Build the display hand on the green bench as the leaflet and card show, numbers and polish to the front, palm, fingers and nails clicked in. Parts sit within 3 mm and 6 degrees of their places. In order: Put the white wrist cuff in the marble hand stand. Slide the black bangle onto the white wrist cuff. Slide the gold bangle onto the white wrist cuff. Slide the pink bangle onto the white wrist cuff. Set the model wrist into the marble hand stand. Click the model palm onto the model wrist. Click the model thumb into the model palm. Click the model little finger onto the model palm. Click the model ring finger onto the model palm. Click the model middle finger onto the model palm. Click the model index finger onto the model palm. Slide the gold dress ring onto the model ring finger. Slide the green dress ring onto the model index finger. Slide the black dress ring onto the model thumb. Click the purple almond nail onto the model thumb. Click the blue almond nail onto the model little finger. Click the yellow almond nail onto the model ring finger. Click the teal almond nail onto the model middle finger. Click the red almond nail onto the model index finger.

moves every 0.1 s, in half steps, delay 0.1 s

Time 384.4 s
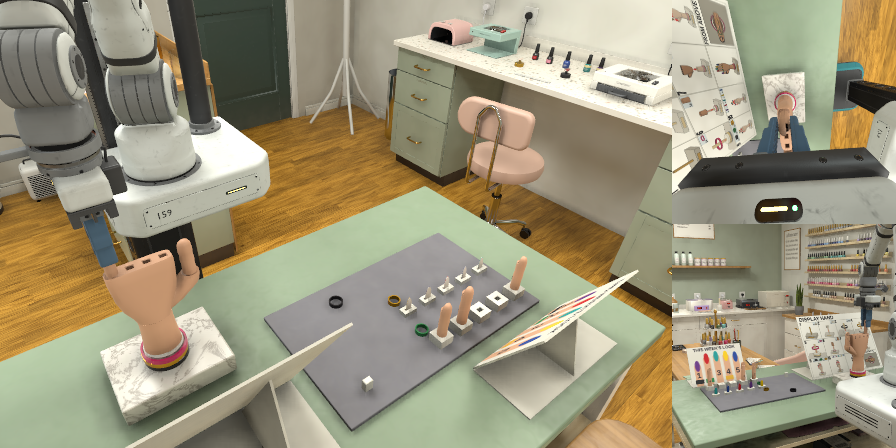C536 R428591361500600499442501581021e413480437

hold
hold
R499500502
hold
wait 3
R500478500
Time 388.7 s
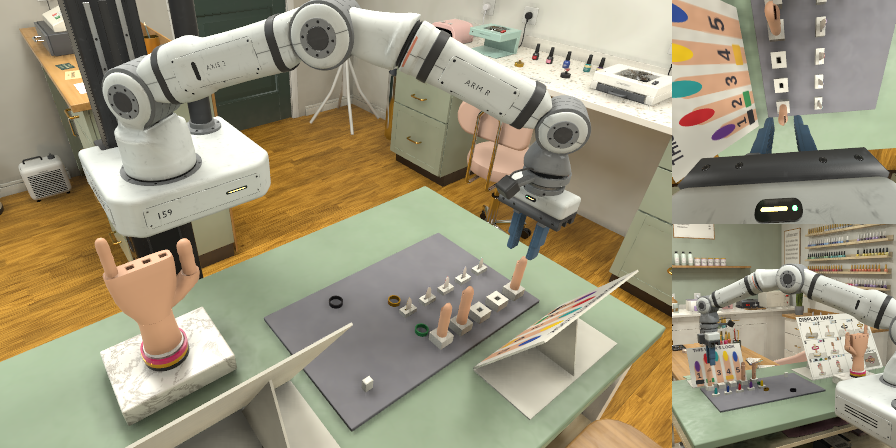C536 R583625407500600500442500581028e498545436

R501498498501500498500
hold
hold
hold
R499516502
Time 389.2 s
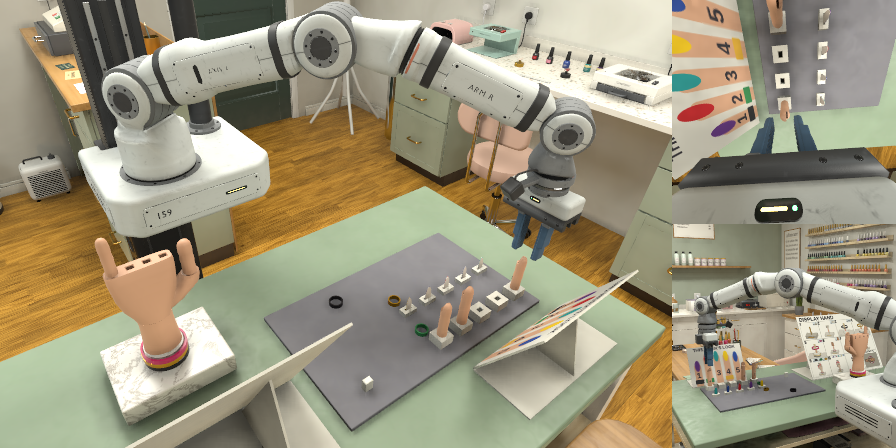C536 R584625407500600500442500581028e498545435

R499534504
R499546504
R499544502
R497534500
R500518500
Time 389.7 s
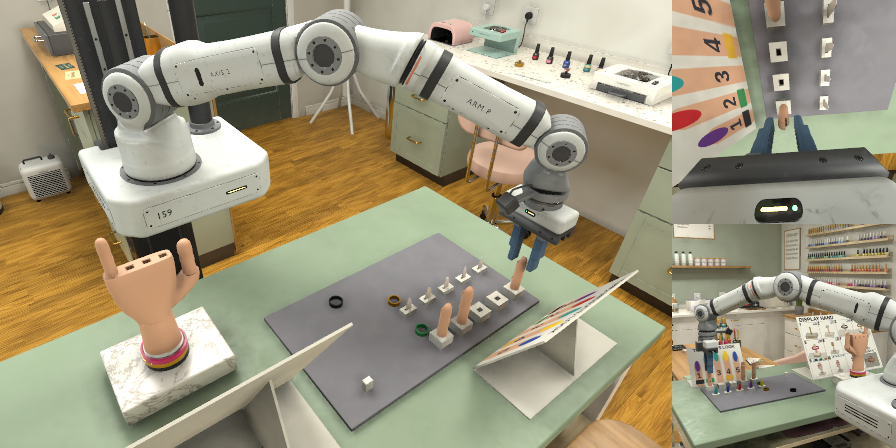C536 R584633407500600501442500581028e499548435

R500506500
R500502500
R500500500500500500472
hold
hold
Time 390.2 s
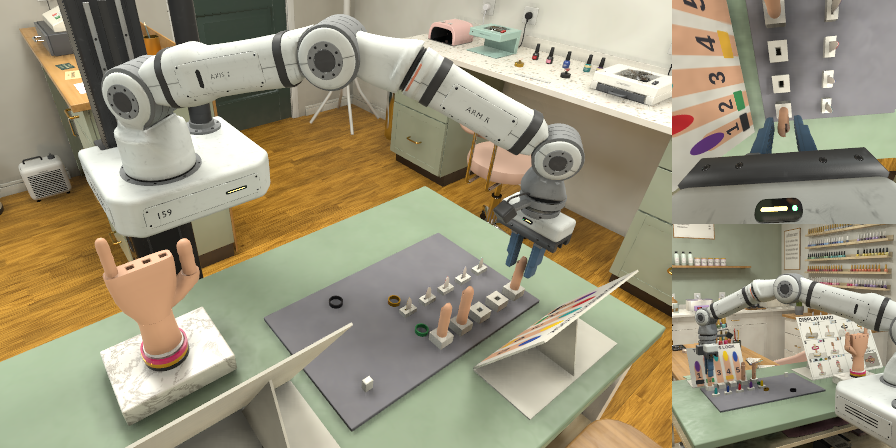C536 R584636407500600500442500581028e499550435

hold
hold
hold
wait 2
R500484500
R497468500
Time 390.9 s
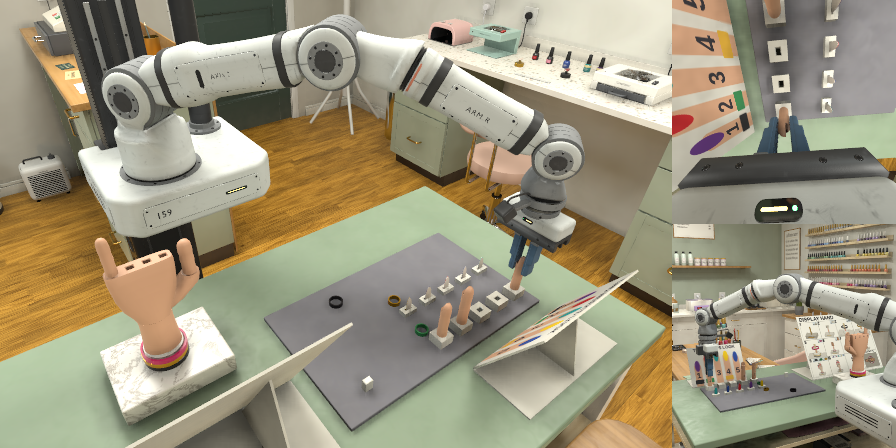C536 R584636407500600501442500581015e499549435

R494456498
R485452496
R459446489
R432438482
R409438475
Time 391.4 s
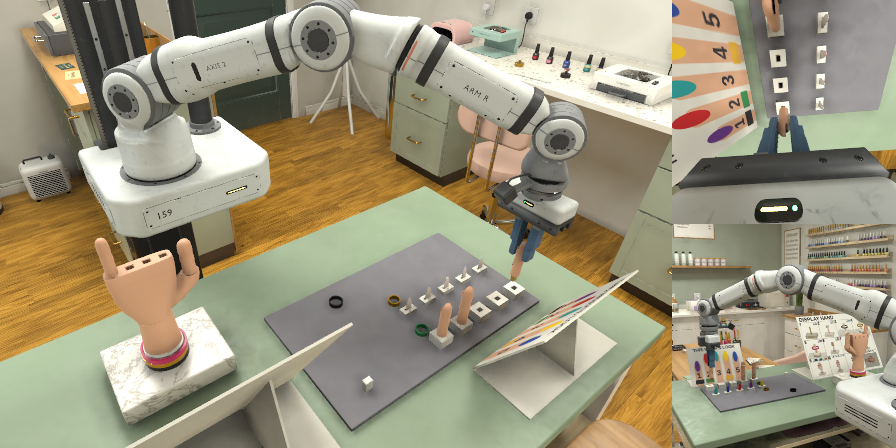C536 R578624405501600500442500581015e493533435

R401444474
R397450473
R397452473
R395452472
R397452470
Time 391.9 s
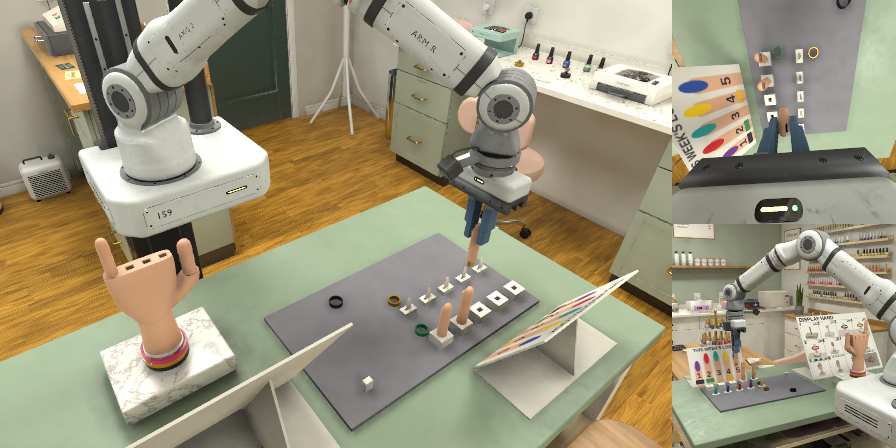C536 R553610398501600500442500581015e475509434

R398450472
R398450472
R398452472
R397452470
R397452470
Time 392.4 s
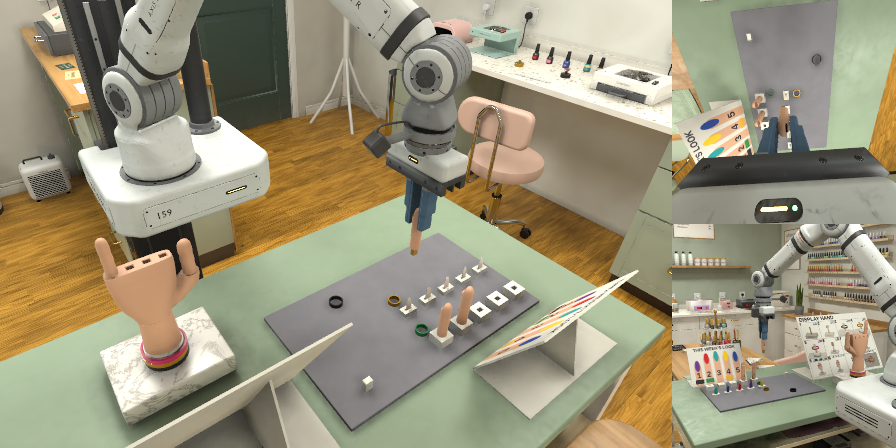C536 R527598391501600500442500581015e455494435

R397450470
R398450472
R398452472
R397454470
R397454470
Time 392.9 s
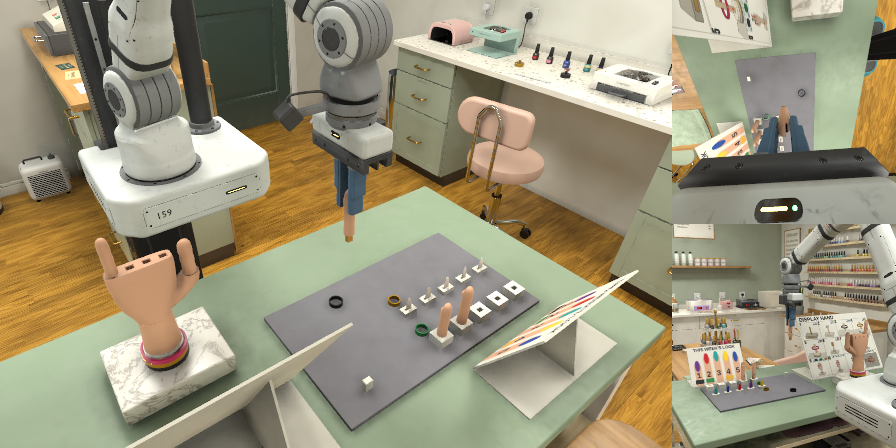C536 R503587384501600500442501581015e440485438

R395458469
R394464471
R392472469
R391478468
R389486467
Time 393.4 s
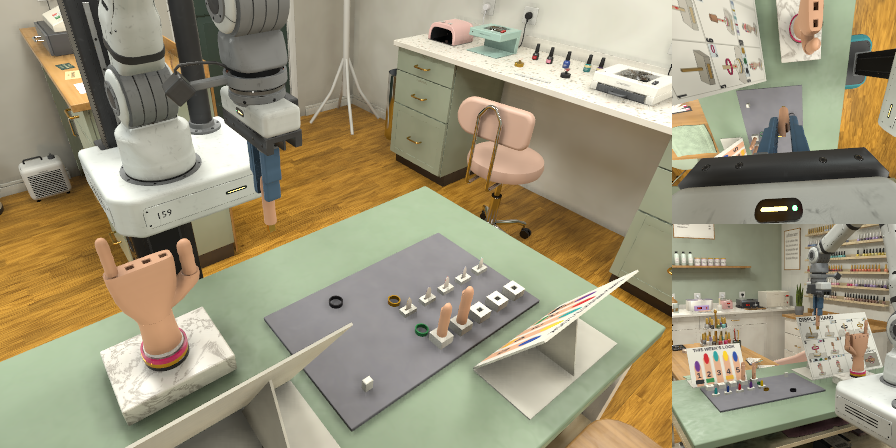C536 R475578377501600500442501581015e424480444

R387492467
R387496467
R388498468
R395506469
R405516472
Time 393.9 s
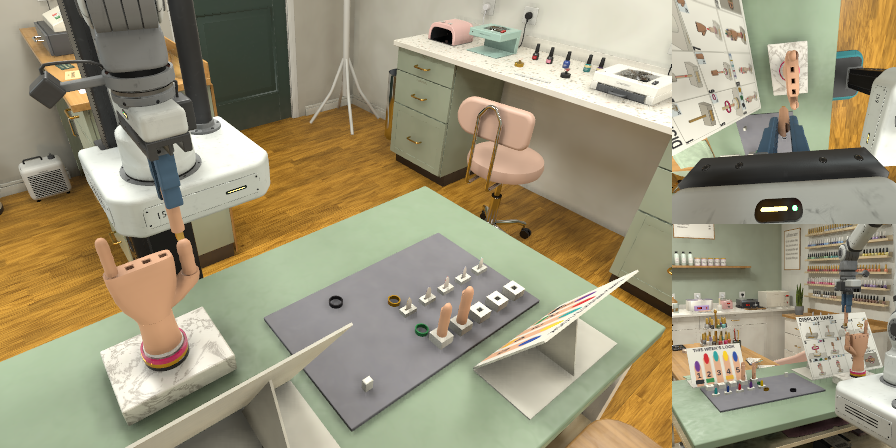C536 R444576368501600500442501581015e414478447

R436530480
R468536488
R491526495
hold
hold
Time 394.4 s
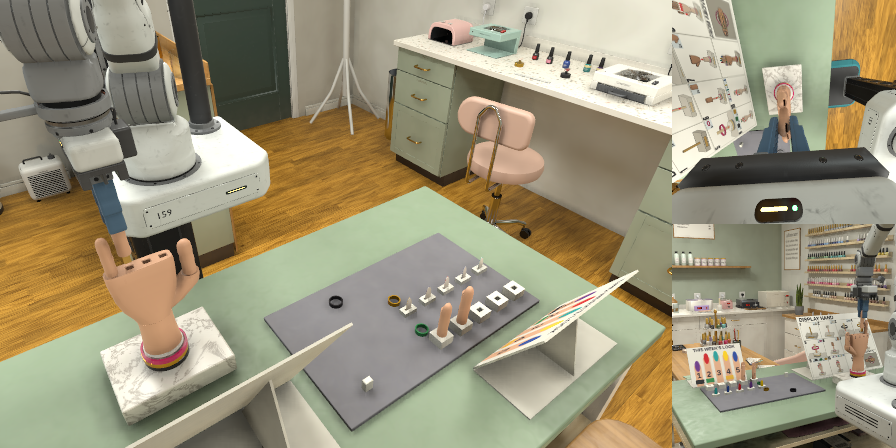C536 R432582364500600500442500581015e413479443

hold
hold
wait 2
R500504500
R500508500502500501500
R500508500
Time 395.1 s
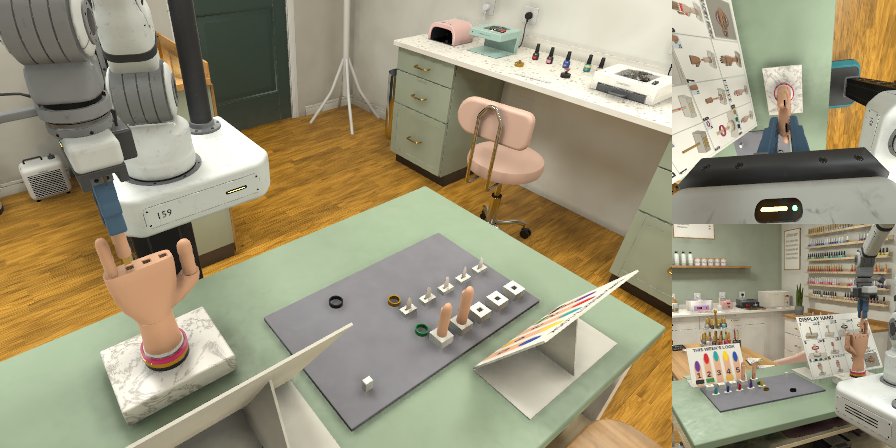C536 R432582364500600500442500581015e413479443

R500508500
R500508500
R500510500
R500512500
R500514500
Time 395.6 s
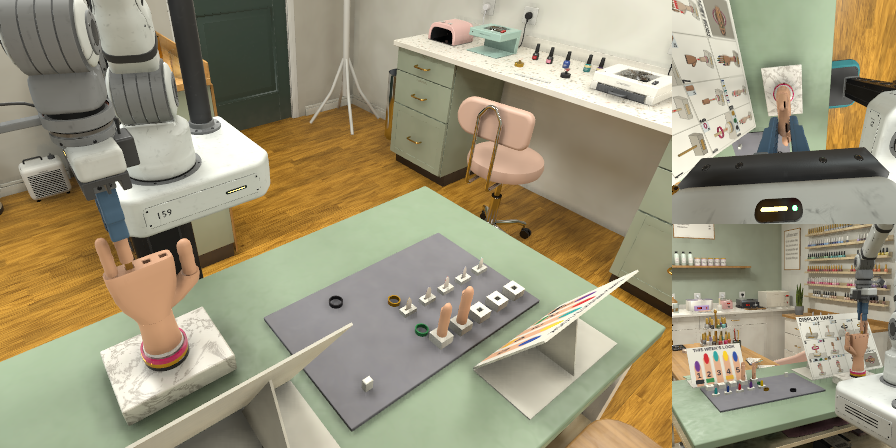C536 R432585364500600500442500581015e414479442

R500510500
R500508500
R500512500
R500516500
R500518500
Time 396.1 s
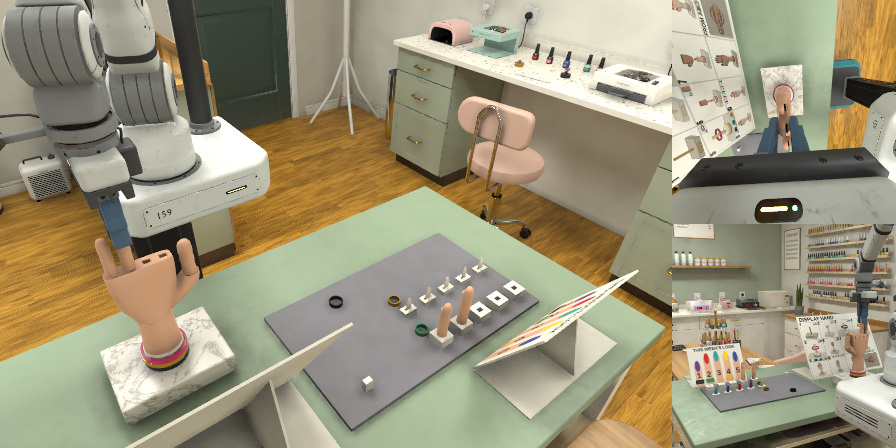C536 R432587364500600500442500581015e414479440

R500522500
R500522500
R500520500
R500508500
R500494500
